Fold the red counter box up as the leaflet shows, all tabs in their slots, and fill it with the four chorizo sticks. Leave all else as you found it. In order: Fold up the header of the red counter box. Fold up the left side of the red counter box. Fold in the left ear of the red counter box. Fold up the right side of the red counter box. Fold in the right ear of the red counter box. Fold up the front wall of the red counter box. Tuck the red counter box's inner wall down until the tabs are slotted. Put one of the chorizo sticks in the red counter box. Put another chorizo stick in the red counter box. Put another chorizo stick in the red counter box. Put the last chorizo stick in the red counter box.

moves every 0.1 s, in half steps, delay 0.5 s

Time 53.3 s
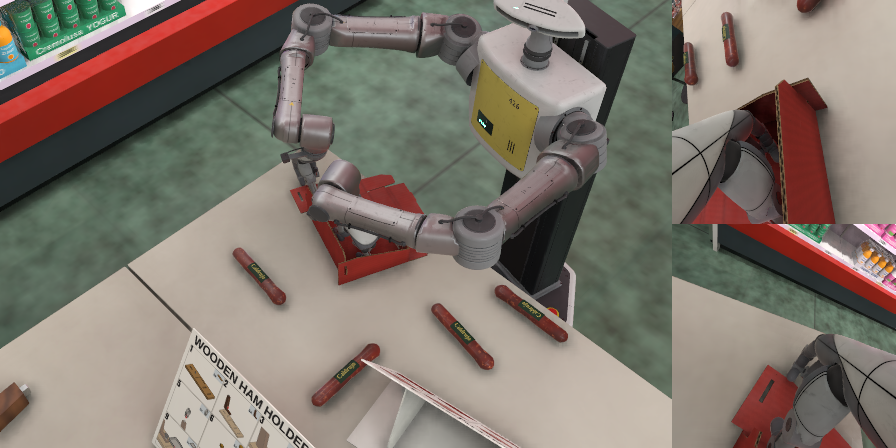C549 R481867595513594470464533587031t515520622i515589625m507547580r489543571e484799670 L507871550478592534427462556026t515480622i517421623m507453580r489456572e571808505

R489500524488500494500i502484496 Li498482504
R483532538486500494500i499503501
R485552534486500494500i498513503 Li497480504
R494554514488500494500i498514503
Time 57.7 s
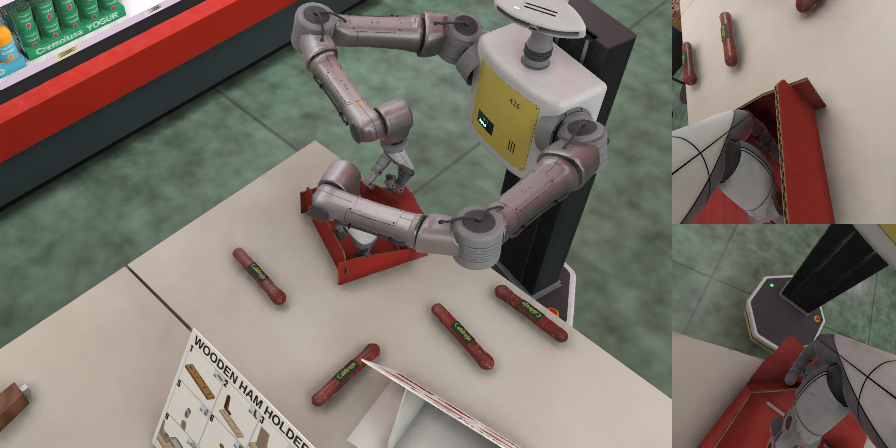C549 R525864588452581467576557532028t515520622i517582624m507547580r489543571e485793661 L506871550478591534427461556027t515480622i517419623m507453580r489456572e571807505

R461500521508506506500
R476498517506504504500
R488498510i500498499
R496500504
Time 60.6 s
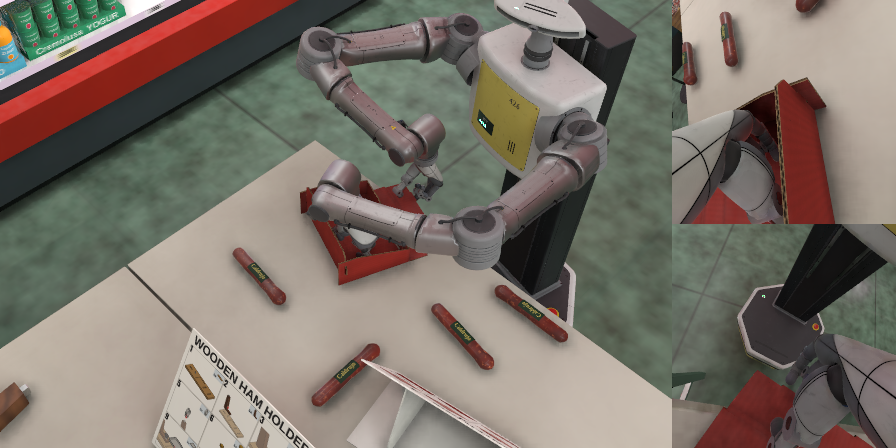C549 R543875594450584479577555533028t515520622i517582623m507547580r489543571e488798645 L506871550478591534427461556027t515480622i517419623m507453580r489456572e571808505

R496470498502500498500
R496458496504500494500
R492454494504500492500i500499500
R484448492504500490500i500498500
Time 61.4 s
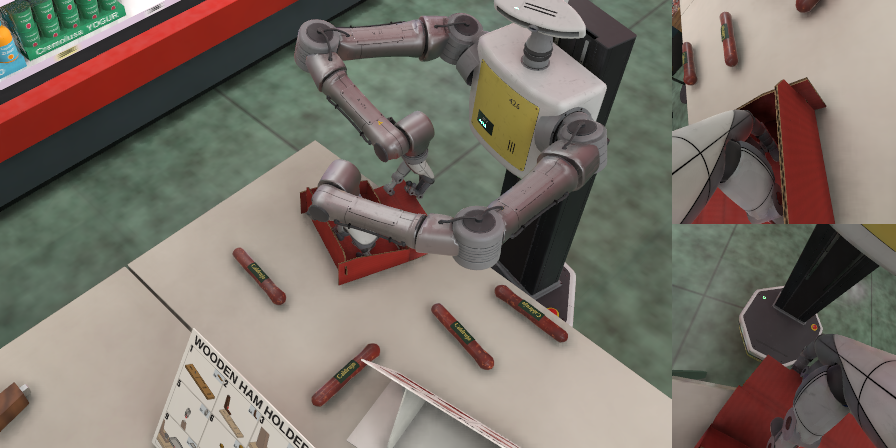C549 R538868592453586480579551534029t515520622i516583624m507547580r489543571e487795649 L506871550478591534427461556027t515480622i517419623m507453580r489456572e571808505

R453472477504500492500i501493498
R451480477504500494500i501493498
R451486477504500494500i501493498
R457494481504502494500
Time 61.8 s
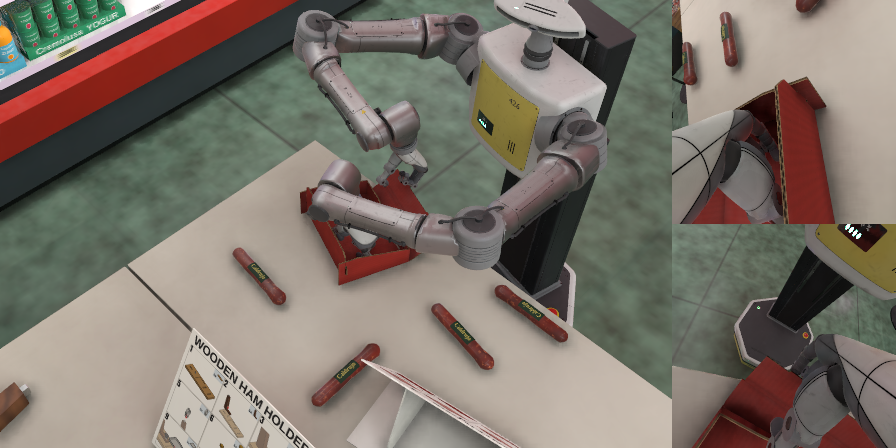C549 R534859590460590483583544536029t515520622i516585625m507547580r489543571e487793653 L506871550478591534427461556027t515480622i517419623m507453580r489456572e571808505

R462502483502500496500
R464508483496498492500
R464514485492496484500
R464526487489496478500
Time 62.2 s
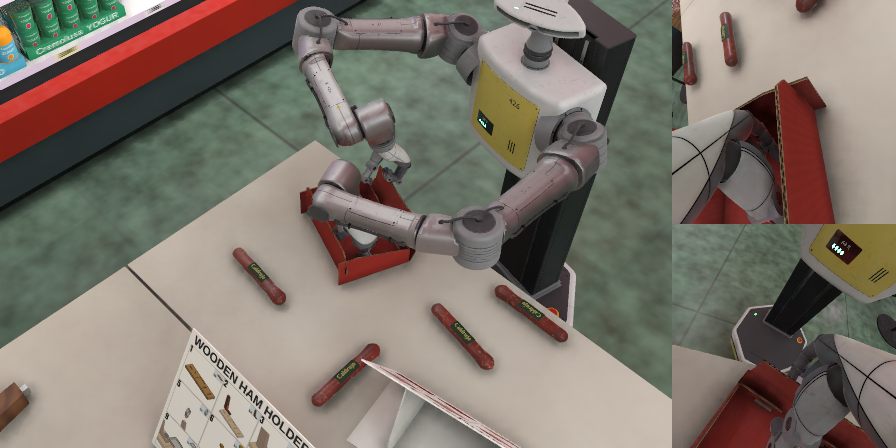C549 R524852586467593485586536537028t515520622i516583624m507547580r489543571e486792656 L506871550477591534427461556027t515480622i517419623m507453580r489456572e571808505

R466536487491496476500i500492499
R474540487495498476500i500492500
R482538490497500478500
R490526494500500488500i500493501
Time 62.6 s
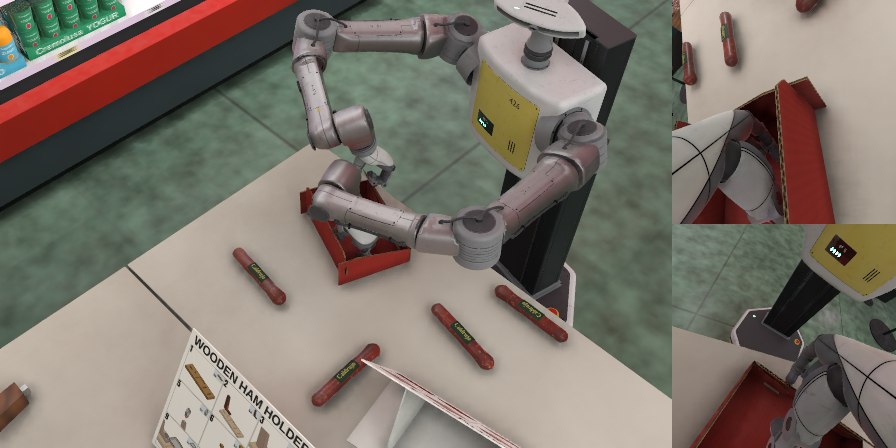C549 R515852582473595486588531538029t515520622i517583623m507547580r489543571e486795656 L507871550477591534427461556027t515480622i517419623m507453580r489456572e571808505

R496514496i500495501
Ri500497501
Ri500499501
Ri500500501 L502516502
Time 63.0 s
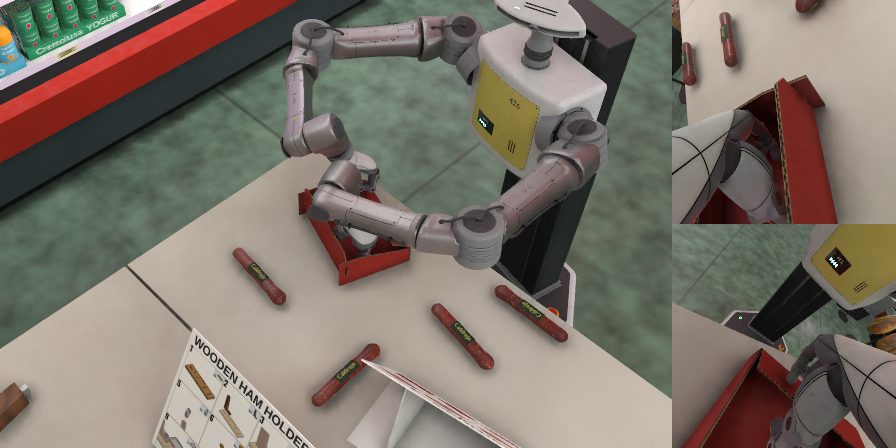C549 R509858579494598480591513539028t515520622i517581622m507547580r489543571e484807658 L506871550477591534427461557027t515480622i517419623m507453580r489456572e571807505

Ri499501501 L502490502
Ri499502501 L506456500502502502500
Ri499502501 L524422499496516500500e512432496
Ri499503501 L544398503488532498500i501509499e516386504
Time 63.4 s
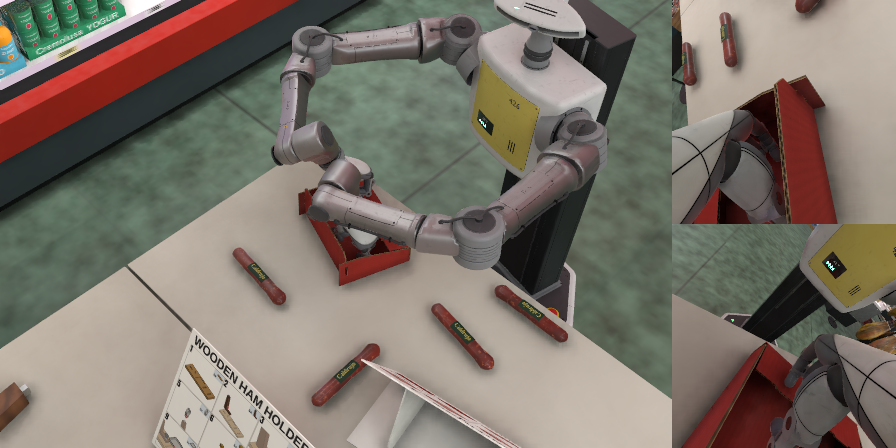C549 R508860579498598481592510539026t515520622i517577623m507547580r489543571e484808658 L506871550477591534427461556027t515480622i517419623m507453580r489456572e571807505

L562400506478548499500i502517498e524366511
Ri499504502 L574414506474560499500i502516498e532376513
Ri499505502 L566434502476554499500e534398513
L548454501482540498500i500503499e526428513
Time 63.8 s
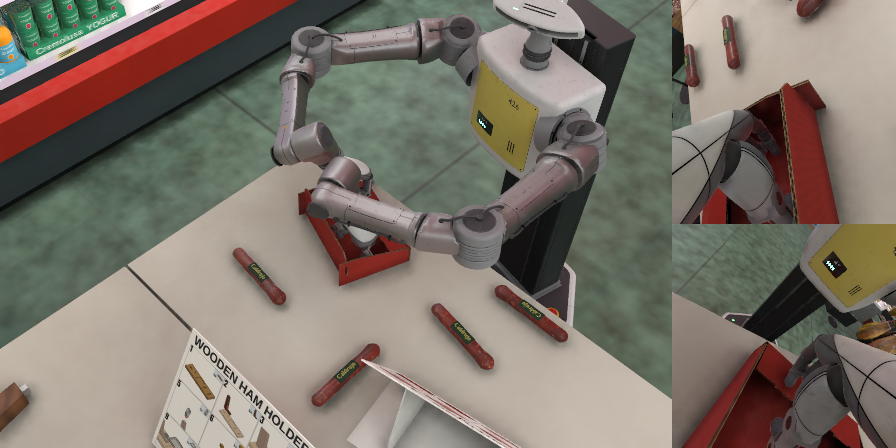C549 R508860579498598481592510539026t515520622i517578623m507547580r489543571e484808658 L506867550478591534428461557036t515480622i515402626m507453580r489456572e571805505

Ri499506502 L526476499490522498500e514464508
Ri499507502 L510492500
hold
Ri499507501
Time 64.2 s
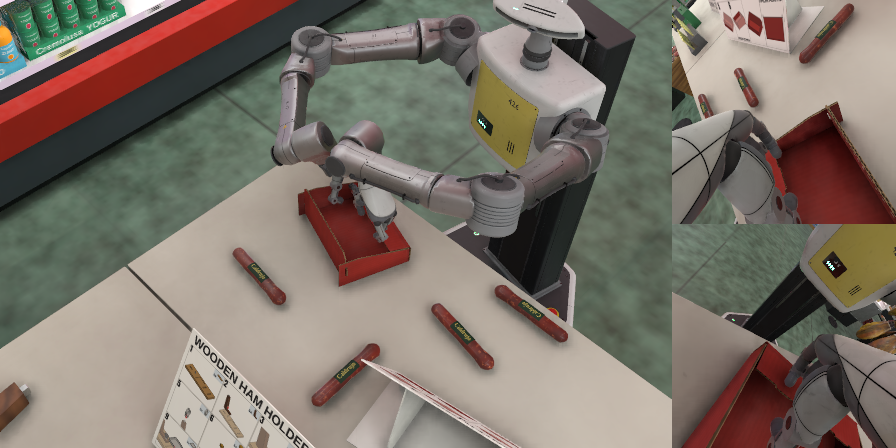C549 R508860579498598480592510539026t515520622i517578623m507547580r489543571e484808658 L521846550489596525456473586028t515479622i517417624m507453580r489456572e579773507

hold
Ri499507501
Ri499506502
hold
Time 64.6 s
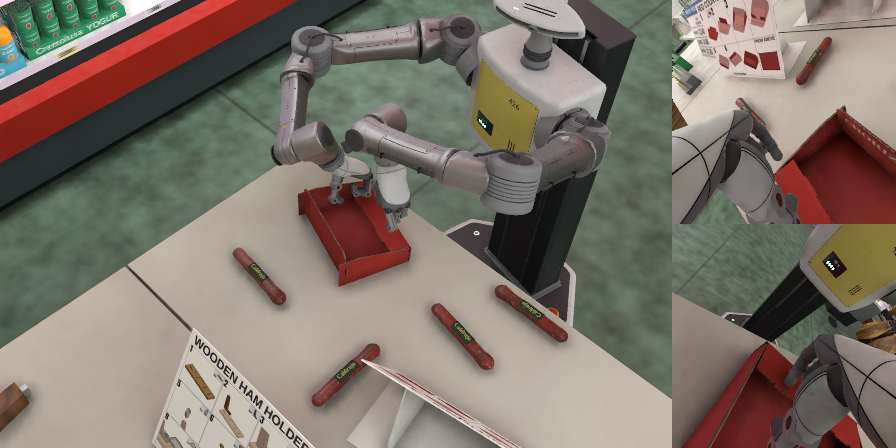C549 R508860579498598480592510539027t515520622i517579623m507547580r489543571e484808658 L526841550493598520468479592028t515480622i516418623m507453580r489456572e582768507

Lt500501501i500498502m500500501
Ri499504502 Lt498506506i501491508m499499514r500501506
Lt496517511i502480512m498484538r499497530
Lt495524510i504475509m499451551r497467555
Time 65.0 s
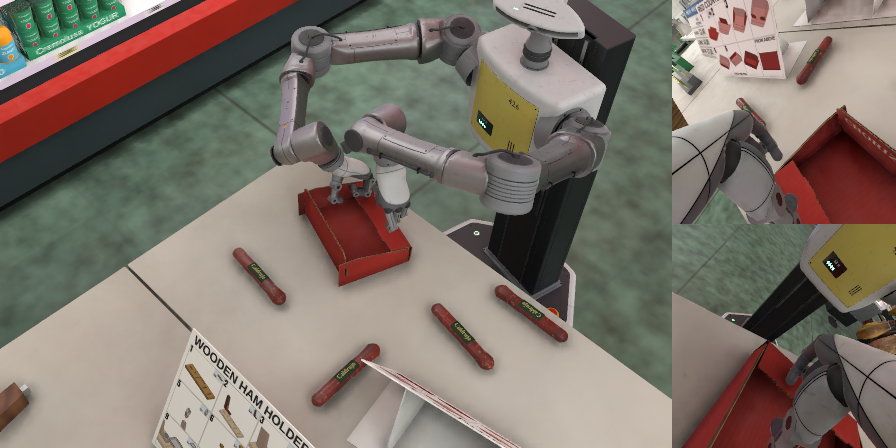C549 R508860579498598480592510539028t515520622i517582623m507547580r489543571e484808658 L526841550493598520468479592028t515480622i516418623m507453580r489456572e582768507

Lt496523504i506481503m501439538r496436551
Ri499503501 Li506494500m502452516r500440528
Li504497499m501477501r502461504
Lm500492499r503484498
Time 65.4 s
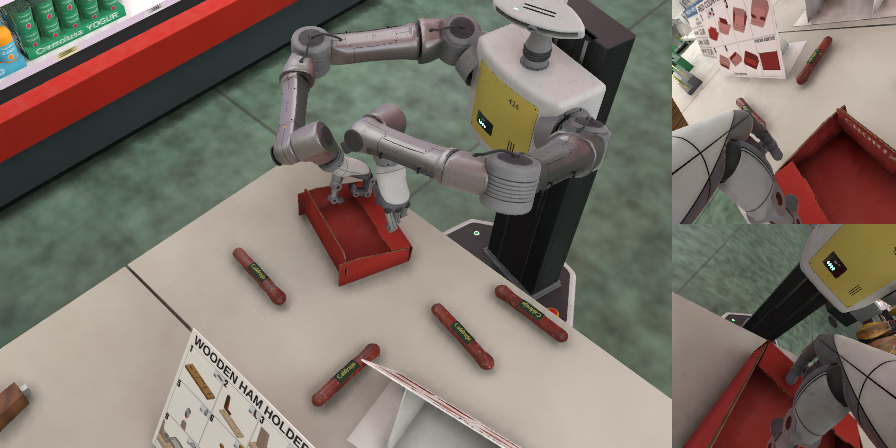C549 R508860579498598481592510539028t515520622i516583623m507547580r489543571e484808658 L526841550493598520468479592031t514482624i516415627m506453584r489457573e582768508

Ri499502501 Lt500499500i501499500m500500499r501496499
L504500504498512500500t501494500i501505500m500505500r500505500
L506502506496534502500t501491501i500510501m500509501r500510500
L510502510496550502500t502490500i500511500m500510500r500511500
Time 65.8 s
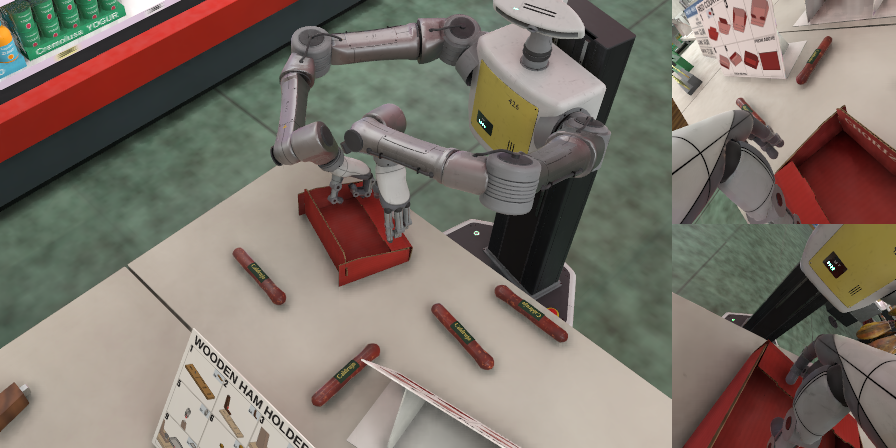C549 R508860579498598481592510539028t515520622i516583624m507547580r489543571e484808658 L526841550493598520468479592099t509508634i523390635m506395636r486402633e582768507

L512502510496558502500t502490500i500510500m500511500r500510500
Ri499502501 L512504510494562502500t502489500i500510500m500511500r500510500
L512506510494562502500t502490500i500510500m500511500r500511500
Ri499502501 L512504512496562504500t502489500i500511500m500511500r500511500
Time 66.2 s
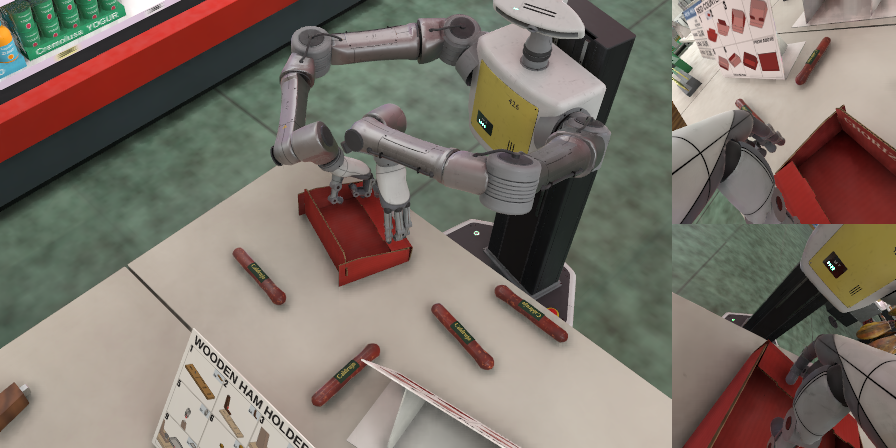C549 R508860579498598481592510539028t515520622i516582624m507547580r489543571e484808658 L526841550494598520471480594101t509507633i525390635m506390635r489390632e582768508

Ri499501501 L512504512496562506500t502489500i500511500m500511500r500511500
L514504510496562506500t502490500i500511500m500511500r500511500e535502475
L514504510498562504500t501491500i500510500m500510500r500505500e539504473
L514506510498562504500t501493500i500505500m500505500r500505500
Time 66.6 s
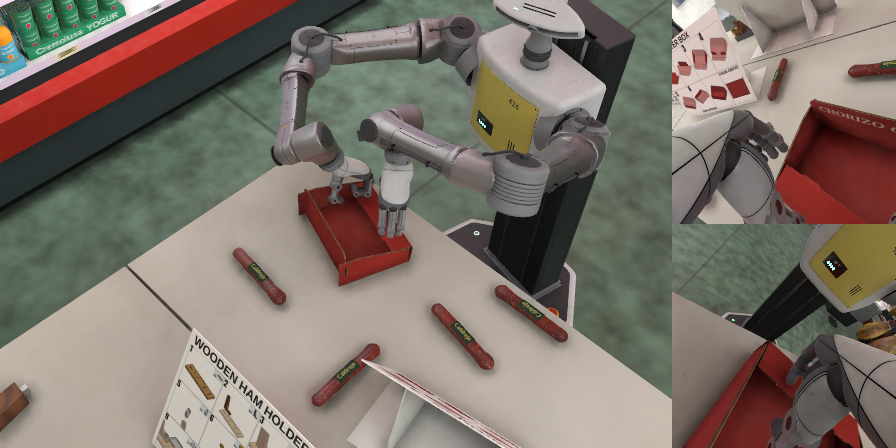C549 R508860579498598481592510539028t515520622i516582624m507547580r489543571e484808658 L528843552501599517513483598074t511494634i525404636m506404635r489404632e585767505

L512510510500562506500t500498500i500504500m500503500r500504500
L510530508500550506500t500498500
L508560506502530504500i500504500
L504568504502514502500t500492499i500506499m500503500
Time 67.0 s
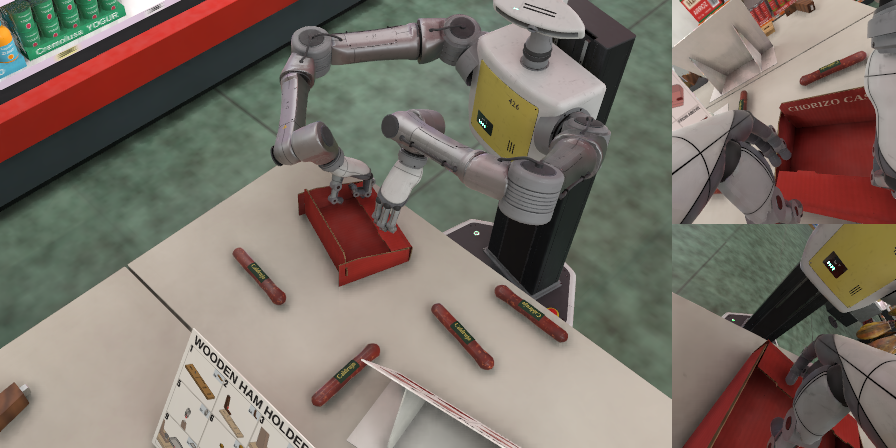C549 R508860579498598481592510539028t515520622i516581624m507547580r489543571e484808658 L531844554505599511563488577044t514480634i525419636m506420635r489420632e594767499

L502556502t500499500i500499500m500501500
R504488502 L500544502502500496500
R506460504500500500500i500501500 L500542500506500488500i500499501r500501500
R518440516502498490500i500499499e500474506 L500540500510500482500t500498500i500504500m500502501r500504500
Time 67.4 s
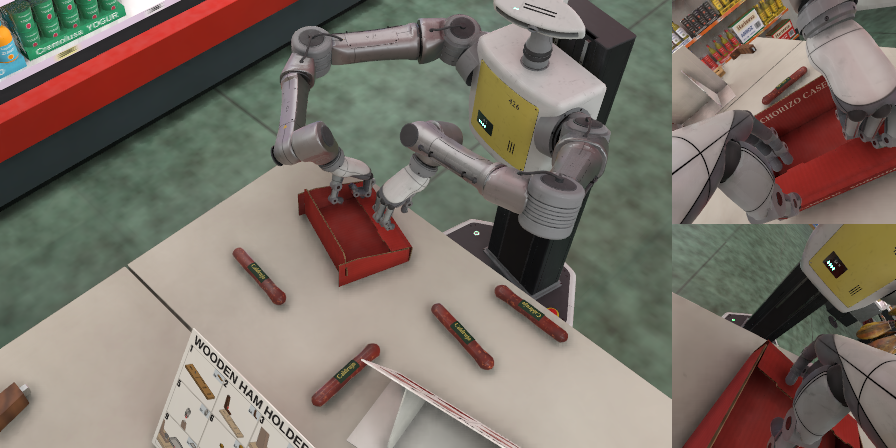C549 R508860579498598481592510539028t515520622i516581624m507547580r489543571e484808658 L533848556506600508587491548035t514475634i525424636m506424635r489424632e599771494

R539436531507496474500 L500542500513498474500t501496500r500506500
R545448537509496468500 L500536500515498470500i500505500m500500503
R541464533507496472500 L500526498513500472500t500493499i500503499m500498501r500505500e488524500
R529480523506498482500 L502518500509500480500t501492498
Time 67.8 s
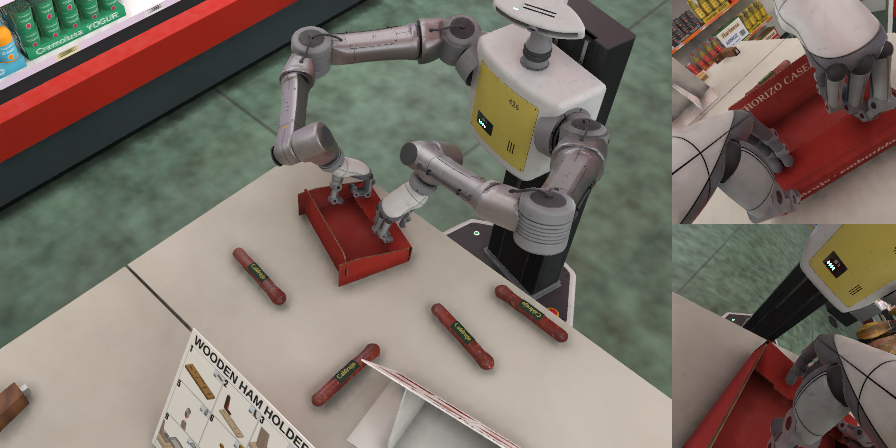C549 R508859579497598481592510539028t515520622i516583625m507547580r489543571e484808658 L533860556507599509590490542030t515473634i525427635m506426634r489424632e596779492

R514494512504498492500 L504510502t501491498
L506508502t501490498i500502500
R502500502 Lt501490498m500501500r500501499
Lt500490498i499503500
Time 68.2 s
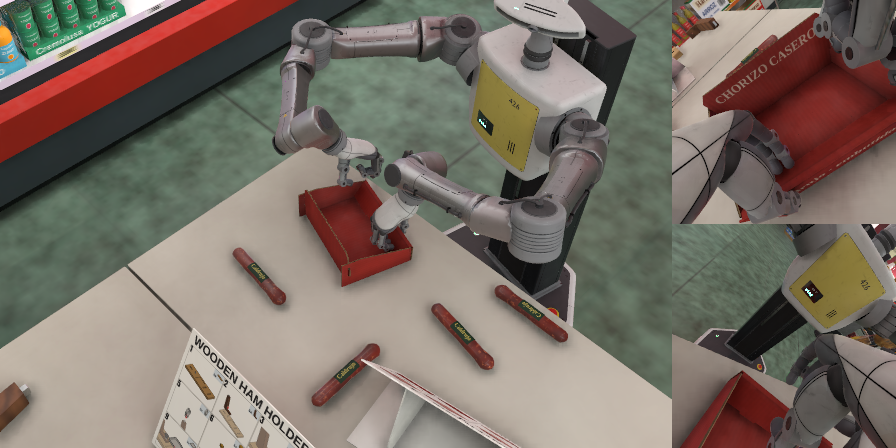C549 R516845585515598485591493541028t515520622i516582624m507547580r489543571e484805662 L533867556526595518586469540028t515474634i525432635m506428635r489430632e593785492

Lt501489498i499504499
Lt501488497m500501500
Lt501486497i500505499m500501500
Lt501485497m500502500
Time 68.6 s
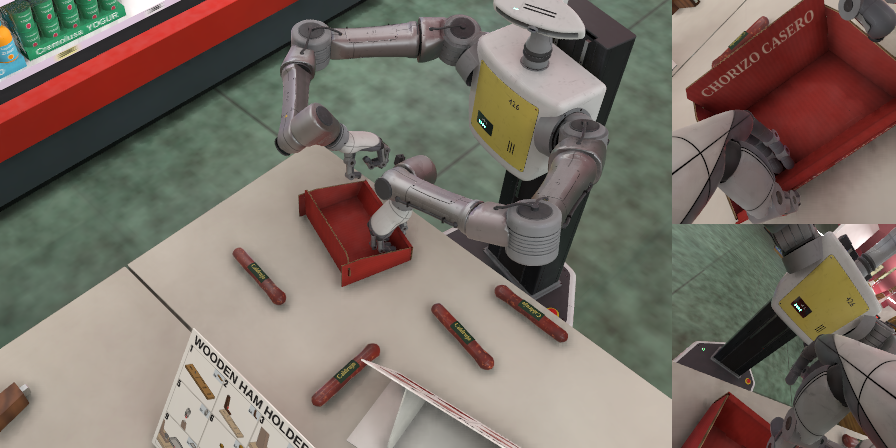C549 R519844587521597487590487542028t515520622i516582624m507547580r489543571e484806662 L533869556531593520585463539026t515472634i525433634m506427634r489433632e593786492

R504498500 Lt501485496i499506498r500501500
Lt501484496i499507498m500501499
Lt501483495m500501499
Lt501482495i499508498m500502499
Lt501481494i499509497r500502500
Lt501480494
Rt499497504i500504505m499500506r500500502 Lt501479494i499510497
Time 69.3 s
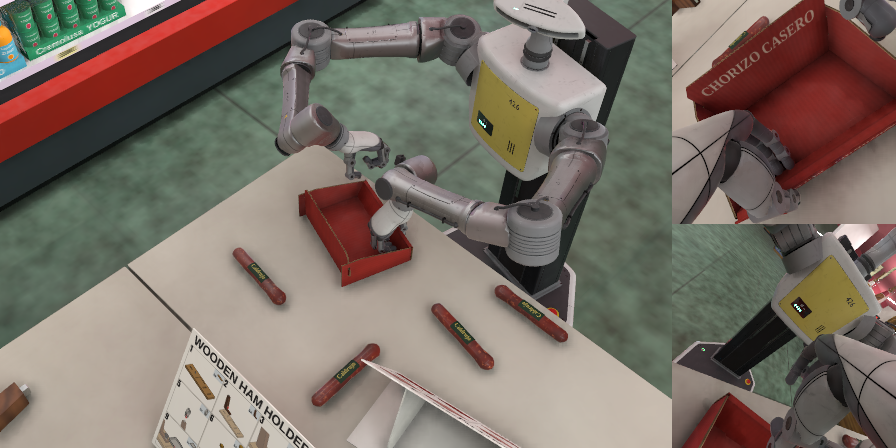C549 R519844587521597487590486542028t515520622i516582624m507547580r489543571e484806662 L533869556531593520585464539024t515471634i525433635m506429634r489433631e593786492

Rt497489510i502514511m499506525r500499517 Lt501477493m500502499r500503499
Rt495478512i504524511m498532547r498515545 Lt501476492i499511496
Rt495475507i505521506m498556546r497547556 Lt501475492i498512496m500503499
Ri506514500m499551527r498564541 Lt501474492
Ri505506499m503530508r501553515 Lt502473491i498513496
Rt500496499m502517500r502527500 Lt502472490m500503499
Rm502510500r502512498 Lt502471490i499514495m500504499r500504499
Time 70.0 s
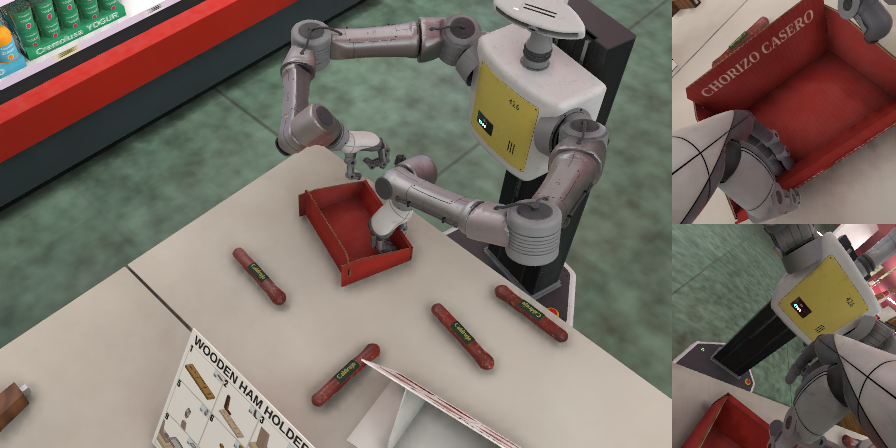C549 R519844587521597487590486542041t513513629i517592633m507549597r489541582e484806662 L533869556531593520585464539023t515471634i525433635m506430633r489434631e593786492

Rr501505499 Lt502470490
R500500500500500498500t500503500i500499500m500496500r500498500 Lt502469489i498515495
R500506500502500496500t501507501i500495501m500491500r500493500 Lt502468488i498516494m500505498
R502512498504500494500t501509500i500492500m500489500r500490500 Lt502468488r500505498
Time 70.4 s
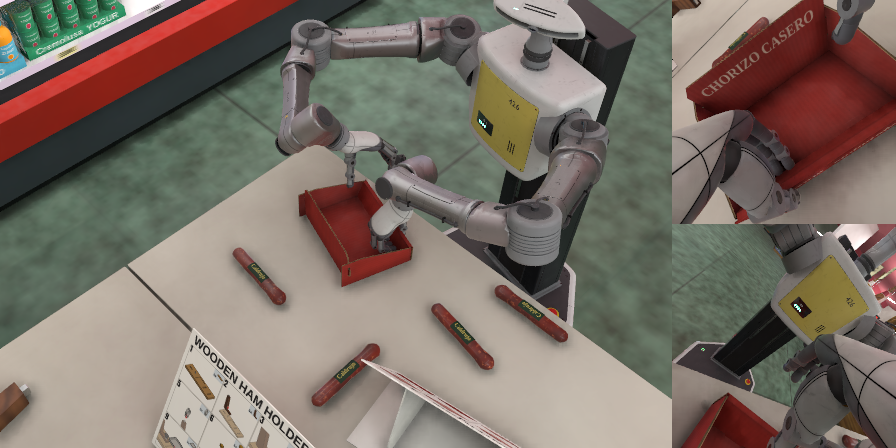C549 R519844587521597487590486542098t509492634i523609636m505603635r487602633e484806662 L533869556530593520585464539023t515471634i524433634m506431633r489434631e593786492

R502516494504500490500t502510500i500490500m500489500r500489500 Lt502468488
R502520494506498488500t502510500i500490500m500489500r500489500 Lt502468488
R502524494506498488500t502510500i500490500m500489500r500489500 Lt502468488
R502524494506498488500t502511500i500490500m500489500r500489500 Lt502468488
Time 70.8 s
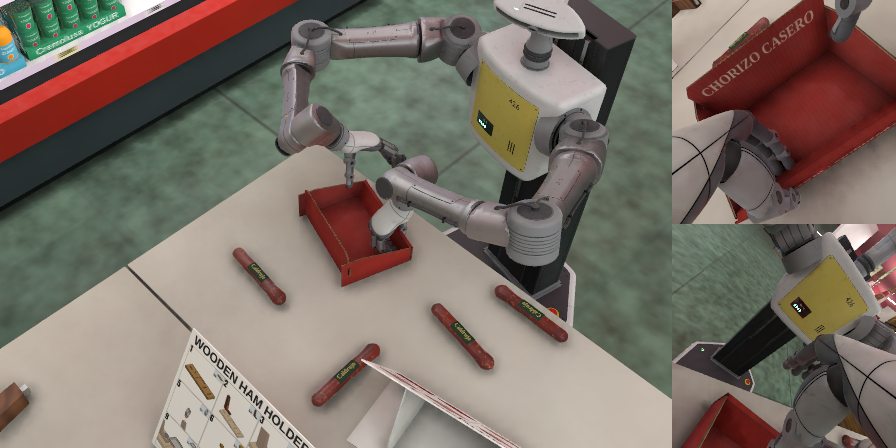C549 R519844587521597487590486542104t509491633i525612635m506611635r489612631e484806662 L533869556530593520585464539023t515471634i525433635m506431633r489434631e593786492

R502524496504500490500t502511500i500489500m500489500r500489500 Lt502468488
R502526498504500494500t502511500i500489500m500489500r500489500 Lt502468488
R502526498502500496500t502510501i500489500m500489500r500489500 Lt502468488
R502524500t501509501i500489500m500495500r500495500 Lt502468488
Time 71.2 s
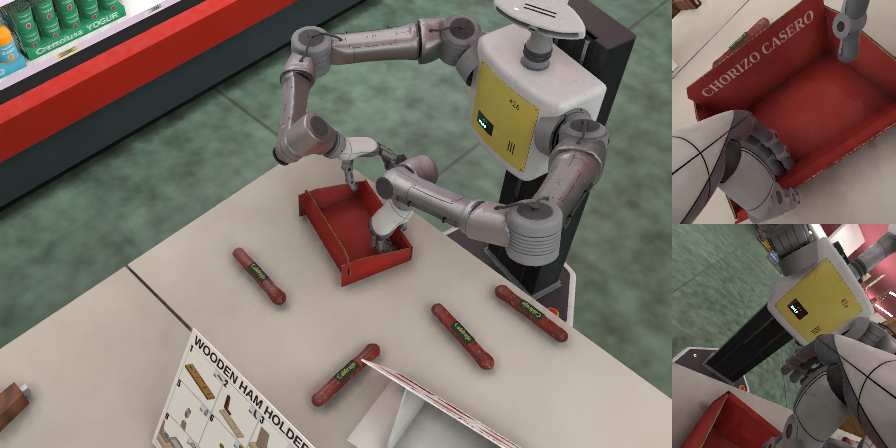C549 R520847586528595491588478542079t511503634i524600636m506597635r489598631e484810660 L533869556530593520585464539023t515471634i525433634m506431633r489434631e593786492

R500520500500500500500t500502500i500495500m500496500r500495500 Lt502468488
R500518500t500503500i500496500 Lt501468488
R500530502t500502499 Lt501468488
R502542502t501509498i500495499m500498499 Lt501468488
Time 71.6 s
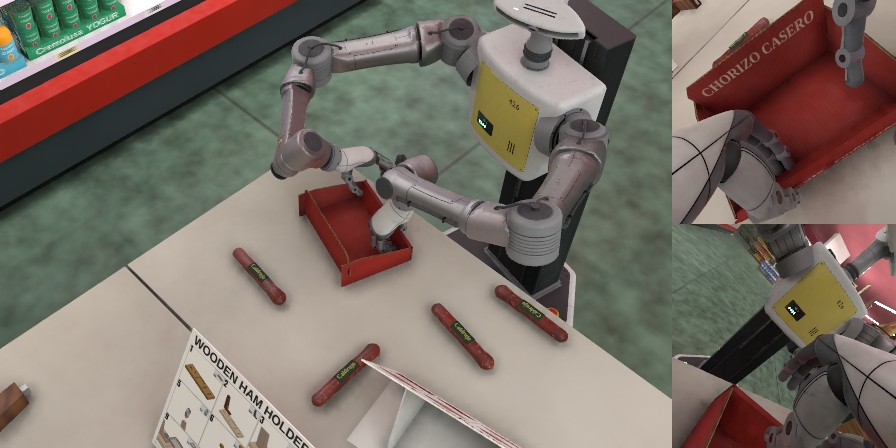C549 R520853585536593494586470542052t513516634i524586636m506583635r489585631e484816657 L533869556530593520585464539023t515471633i525433635m506431633r489434631e593786492

R502542502t500502500i500499500m501500500 Lt501468488
R500534500t500504499i500497499m500498499r500497500 Lt501468488
R500522500t501513497i500492498m500495499r500493500 Lt501468488
R502512502t500500501i500497500m500497500r500497500 Lt501468488
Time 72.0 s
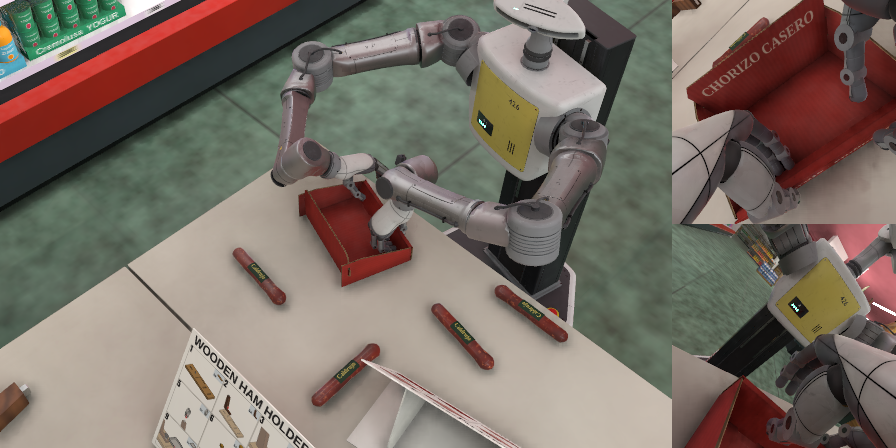C549 R520858585537593495585469542037t514523634i524577636m506576635r489577631e485819657 L533869556530593520585464539022t515471633i525433634m506431633r489434631e593786492

R502506502t500500502i500501501m500497501r500500499 Lt501468488
R502504502t499501500i500499500m500501500r500498499 Lt501469488
R502504502t501517494i499491497m500496498r500497499 Lt501469488
R504502502t503529488i499484495m500493497r500496499 Lt501469488
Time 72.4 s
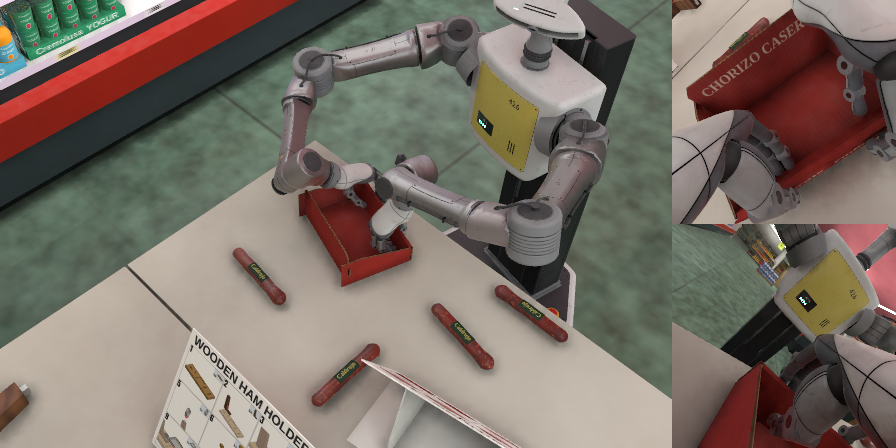C549 R520867585537593495585469542029t515529633i524573635m507574635r489575631e485824657 L533869556530593520585464539022t515471633i525433634m506431633r489434631e593786492

Rt503530488i498485495m500492497r500495499 Lt501469489
R504500504t503530488i498484495m499491498 Lt501469489
Rt502528489 Lt500470489i498514495
R502500502t502528489i499484495m499492498r500495499 Lt500471489r500504499
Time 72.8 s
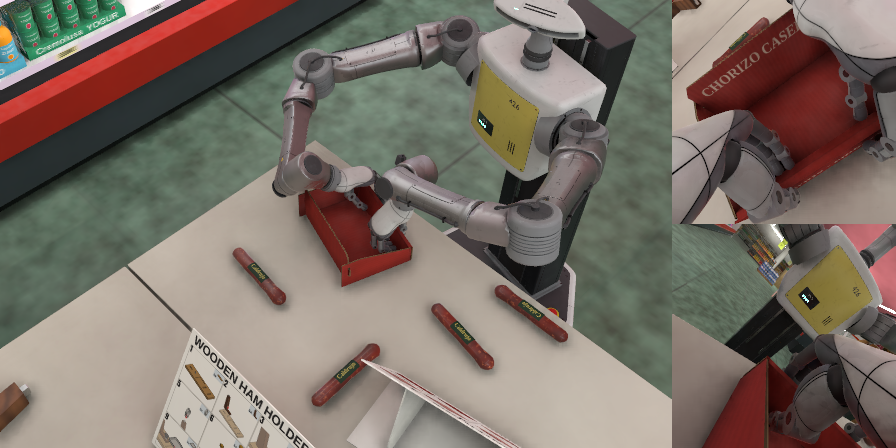C549 R520869585536593495585469542024t515531634i524571635m507571635r489573631e485825657 L533869556530593520585464539022t515470633i525433634m506431633r489434631e593786492

Rt502528488i499484494m500491497 Lt500470489i498516495m500506499r500505498
Rt502528488i498484494r500496499 Lt500471489
Rt502528488i498484494m500491497r500496499 Lt500472489
Rt501526489 Lt499473490i498516494m499506499
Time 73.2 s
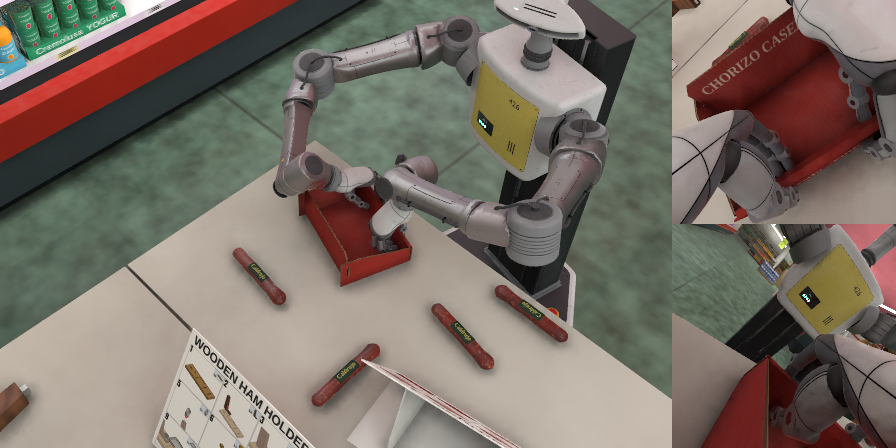C549 R521869585536593494586469542015t516536632i524567634m506568634r489571631e485825657 L534869556531593520585464539018t516468633i525435634m506433632r489435630e593786492

Rt500522490i499484494m500492497 Lt498477491i498516494r500504499
Rt500523490 Lt498476491m500506499
Rt500523490i497483494 Lt498474490i497517494
Rt500524489m499492497 Lt498473489i496517493m500507497
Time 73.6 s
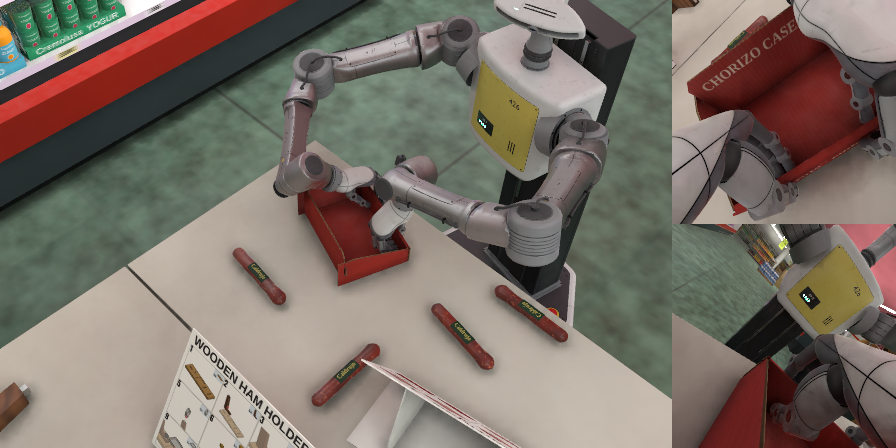C549 R521869585536593495585469542004t518543631i524563633m506564633r489567630e485825657 L534869556531593520585463538006t517460631i524439634m507437632r489438629e593787492

Rt500524489r500498500 Lt498473489
Rt500525489i498483493m499491497 Lt498473488r500504499
Rt500525489m500491497 Lt498473488i498518492
Rt499525489i499482493r500497499 Lt498473488
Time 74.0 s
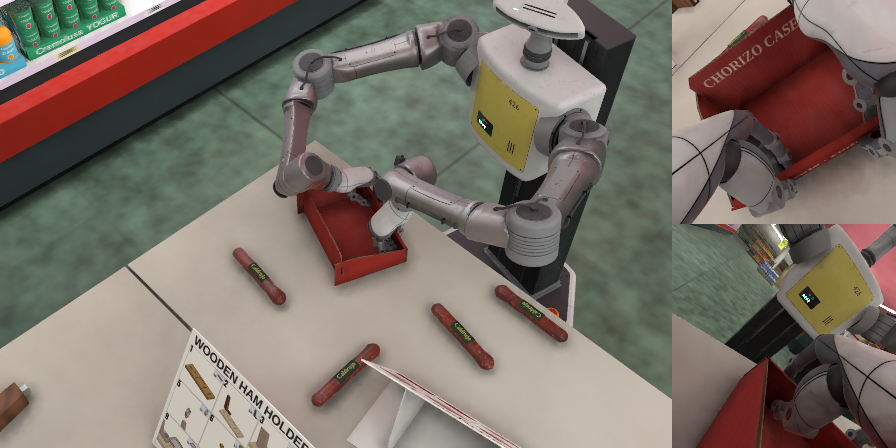C549 R521869585536593495586469541004t517543632i525563634m507564633r489566630e485825657 L533869556531593520585463539006t517461632i526440635m506438633r489438629e593786492

Rt499519492i499487495m500493497r500498499 Lt497473488r500505498
Rt500507498i499495499m500498499r500499500 Lt497473488
Rt500500499i499500500m499500500r500501500 Lt497473488
Rt500499500i499501500m499501500 Lt497473488
Rr500502500 Lt496473488
Rt500499500i500501500m500501500 Lt496473489
Rt500498500i500503500m500503500r500503500 Lt496473489
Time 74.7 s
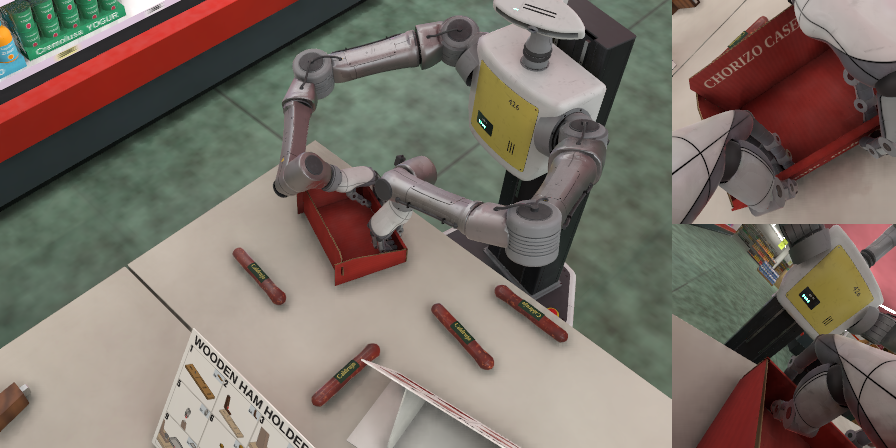C549 R521869585536593495585469542004t517542632i524562634m506563634r489565630e485825657 L533869556531593520585464539006t517461633i525440635m506438633r488439630e593786492

Rt498491501i501508500m501508500r500507500 Lt496473488
Rt498487501i501509500m501508500r500508501 Lt495473488
Rt498490501r500505501 Lt495473488
Lt495473489m500507497
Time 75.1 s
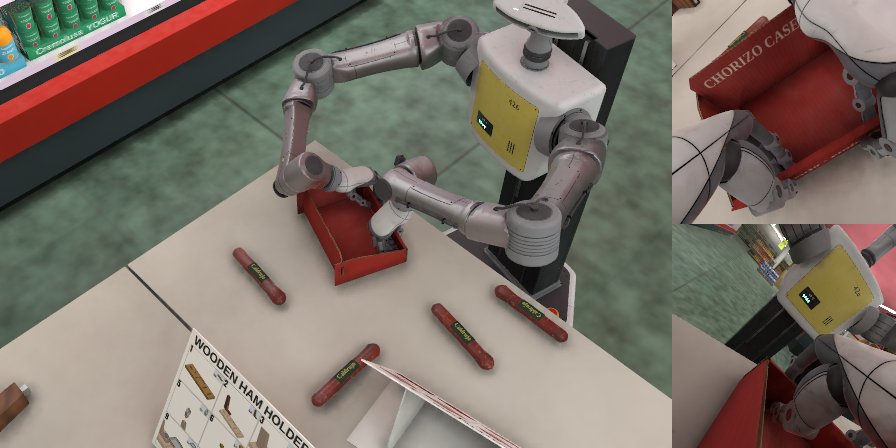C549 R521869585536593495585469542008t517540632i523564635m505565635r489567630e485825657 L533869556531593520585464539006t517461633i525440635m506438633r488439629e593786492

Rt499496501 Lt495473489
Lt495473489
R500498502t499496501 Lt494473488
R500494502500500502500 Lt494473488
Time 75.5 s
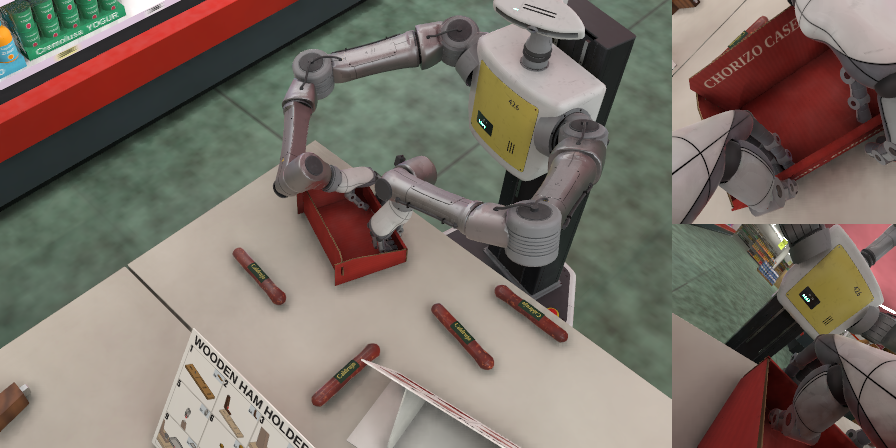C549 R521869585536593495585469542025t515531633i524573635m506573635r489574631e485825657 L533869556531593520585464539006t517461633i525440635m506438633r488439629e593786492

R500476502496504508500t499496501 Lt494473488
R502456502492508516500t500499501i501500501m500501501 Lt494473488r501504499
R506438506485506532500t500501500 Lt494473488
R510426506477502549500t500499499i500502500m500503500r500502500 L502502502t493473489
R512420506477500551500i500503500m500503500r500503500 L492502496t493473489
R508420506483498540500t500500499i500501500m500501500r500501500 L478502491t493473488
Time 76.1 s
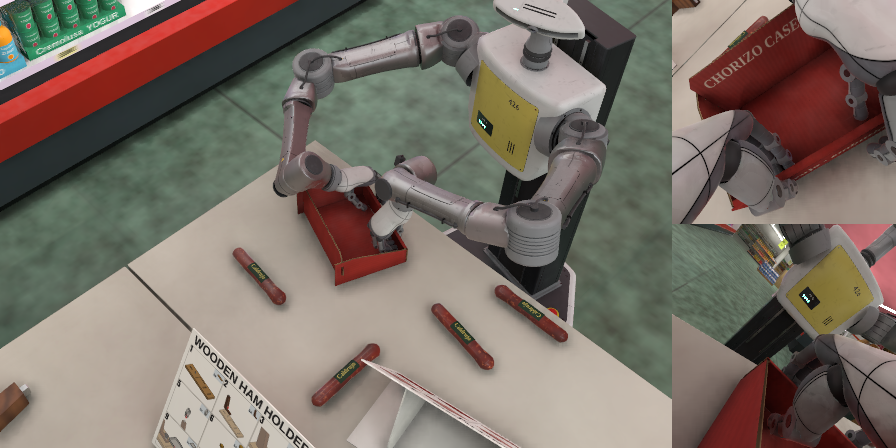C549 R521869586536593495586469542031t515527634i524574635m507574635r489575631e485824657 L533869556531593520585464539006t517461633i525440635m507438633r488439629e593786492

R496430512495480522500t500498500i500503500m500503500r500503500 L470502487t493473488
R483446522506460508500t499494501i500506500m500506500r500506500 L470502487t496480493i498513495m499505498r500503499
R473466535516436506500e509462466 L482500492t498493498i499504498m500502499r500501500
R467484547522414509500t499496500e517430464 Lt500499500i500499500m500499500r500499500
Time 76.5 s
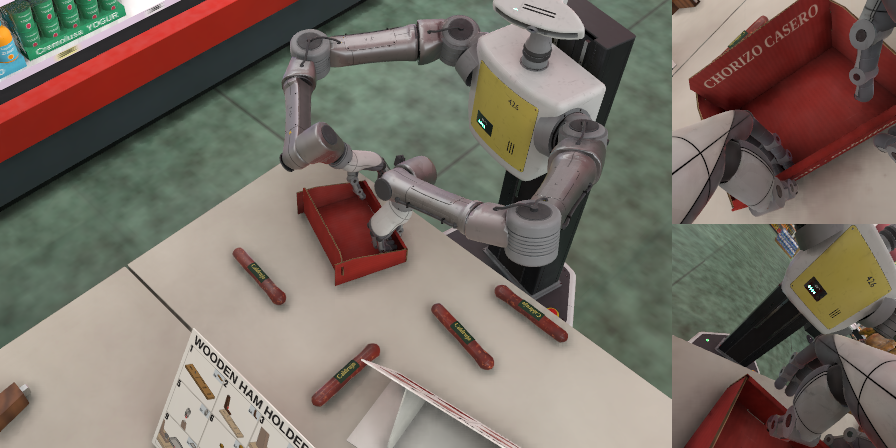C549 R521855586507598480592502540034t514526634i525575635m507576635r489576631e483805665 L533869556531593520585463539006t517461633i525440635m507438633r489439630e593787492

R467490553522406513500e527398469 L502498500t500500499
R467490553520406517500e539380479 L502494500t500500499i500499500m500498500r500498500
R467490555519406522500e550372489 L502476502i500499500
R467490557515404524500e558372504 L502454502t500501500i500497500m500497500r500497500
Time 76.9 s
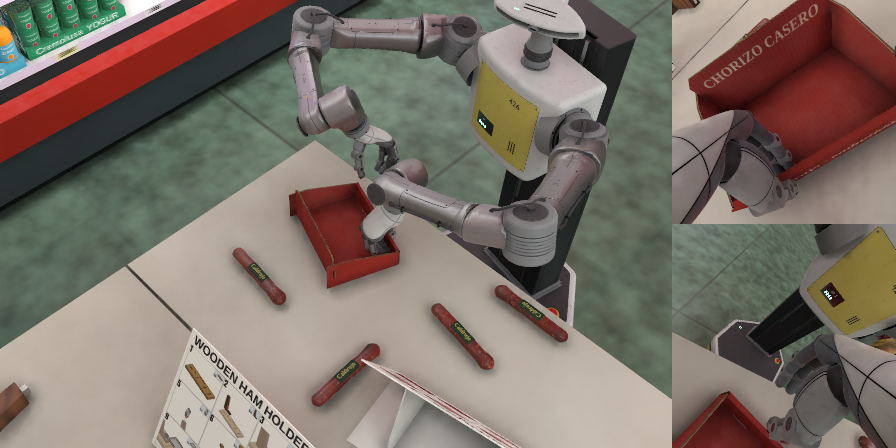C549 R518841589496597478579517558043t514522634i525580636m507581635r489581631e485794662 L527869553531593520585463539006t517462633i525441635m506439633r489439630e591788493

R469490557509404526500e551398527 L502442502t499506500i500490500m500492501r500492501
R471492557505404526500e531440553 L504444502502498502500t498509501i500488500m500490502r500490501
R471494555501404526500e514470582 L518456506514496510500t499507501i500491501r500491501
R469494553495404526500e511488614 L530474509522494517500
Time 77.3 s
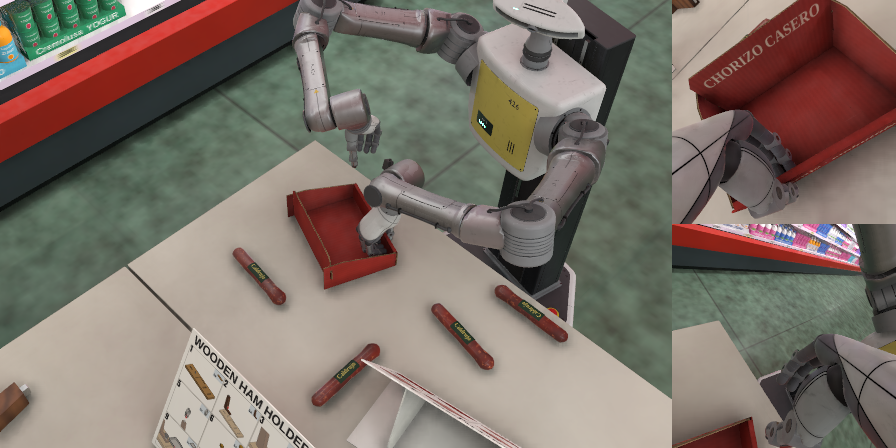C549 R510839601496599490521511597047t513519634i525582636m507583635r489583631e493769659 L527868553532593520584463539011t516465633i525438635m507437633r489438630e591787493

R473494551491402524500e510512658 L524500505516496514500r499498500
R473494553487402520500 L510520504
R467498553482408514500 L500524504m500499500
R467498553482414512500 L500522504m500498501r500498501
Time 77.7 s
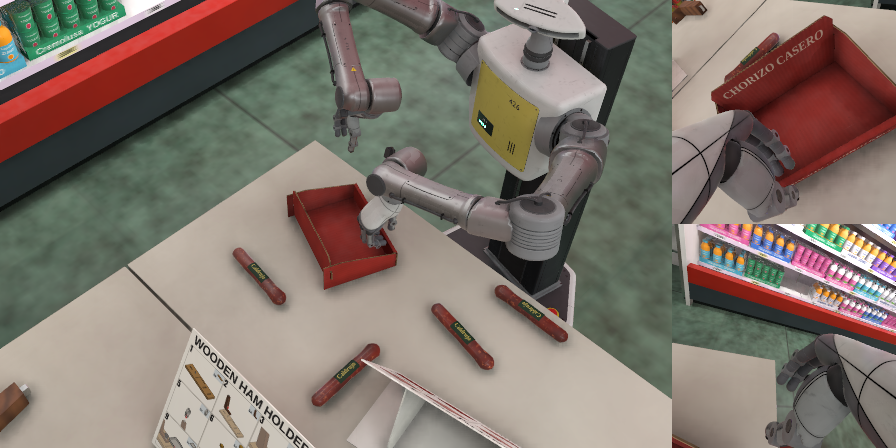C549 R504838611486598488457505590047t513519634i525582636m507583635r489583631e500755667 L527858553531593521584463539024t515470633i525430635m507430634r489430631e594782493

R467494555484430510500 L504522504502500498500
R465490557486450506500 Lm500493504
R471492541490472502500 L504518502m500491504r500492503
R484496518496490502500 Lm500489505r501490503
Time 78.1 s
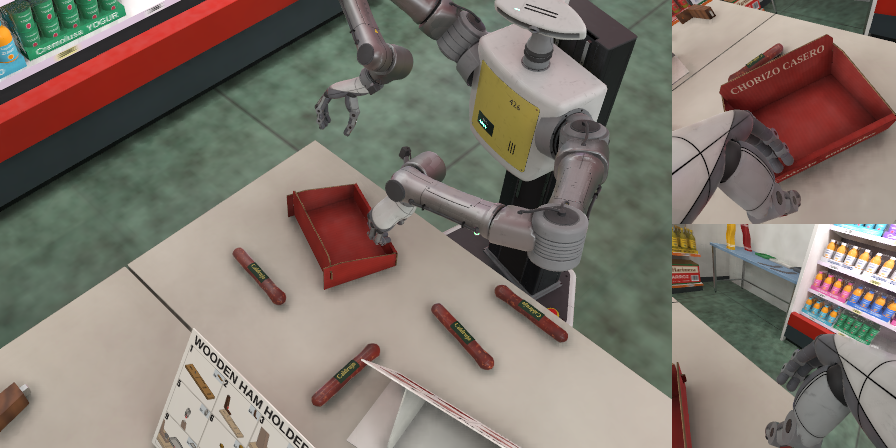C549 R496836622487593466404497529047t513519634i525583636m507583635r489583631e506761714 L531857555522592532587467537030t515473634i525426636m507428634r488428630e603785488

L504498500m500487506r501489504
L506470502m501486506r501488504
L510440500m501488504r500490503
L514418496502498502500m500498500r500499500
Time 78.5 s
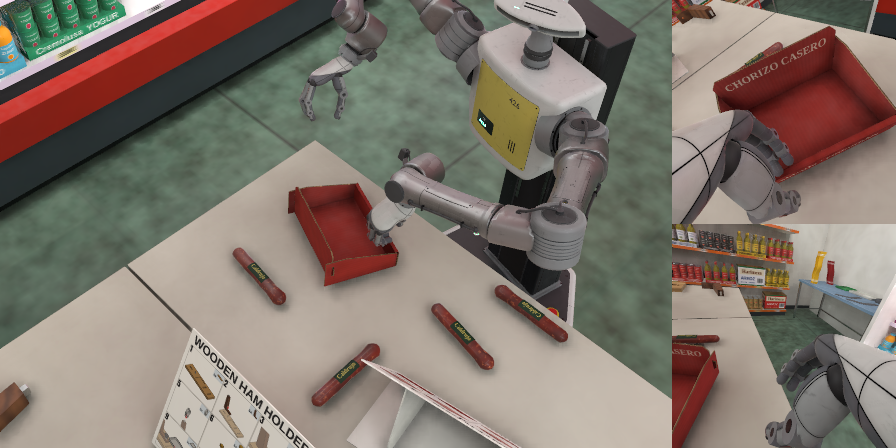C549 R491835631500589454401492485047t513519634i525583636m507583635r489583631e522775743 L531858555521593531587467538028t515473634i525426636m506433632r488432628e602785488

L514436496m500505498r499504499e522490493
L508474498m500507498e500538488
Lm500505498r500504499e488570484
L500502498e484580486
